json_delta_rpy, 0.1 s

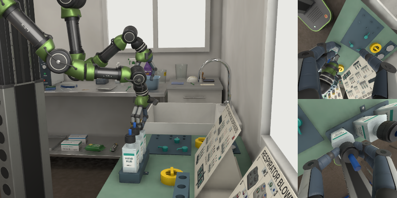R 506 165 169, 2 -28 -96, 6 -96 28, 31, tips 0 -24 144, 12 20 144, -12 28 147. L 429 349 360, 0 0 -100, 64 77 0, 54, tips 0 36 145, 12 -35 146, -12 -35 146. Base. Camera 1266 -1051 592, -49 85 -20, 87 50 -2

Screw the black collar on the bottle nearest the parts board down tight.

{"right": {"position": {"x": 0.0, "y": 0.0, "z": 0.5}, "grip": 0.14, "thumb": {"thumb_x": 0.0, "thumb_y": -12.0, "thumb_z": 4.0}, "index": {"index_x": 0.0, "index_y": 8.0, "index_z": 2.5}, "middle": {"middle_x": 0.0, "middle_y": 13.5, "middle_z": 4.5}}}
